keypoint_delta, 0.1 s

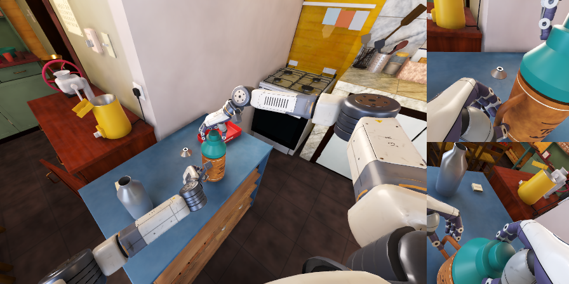R 2 469 530, 0 100 0, -99 0 16, 56, tips 15 11 124, 24 82 125, 7 82 125, -10 42 57, -22 41 52. L -44 607 451, 46 71 54, 75 0 -66, 18, tips 15 -30 124, 21 -63 125, 4 -63 125, -12 -64 122, -28 -66 109. Base. Head -21 43. Camera 1470, 0 68 73, 100 0 0

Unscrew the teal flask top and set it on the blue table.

R500504500486499530519501470t501529494i498483498m500485497r499501499l500501499 L500500501496501502503501497t500499500i500500500m500500500r500500500l500499500 B500500500 E500500
